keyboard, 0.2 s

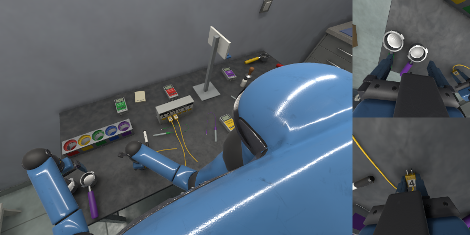R -185 867 282, 0 100 0, 6 0 -100, 24. L -468 738 189, 0 100 0, 78 0 62, 94. Base. Camera 880, 0 82 57, 100 0 0

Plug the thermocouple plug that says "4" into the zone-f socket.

R> r20 q1 x24
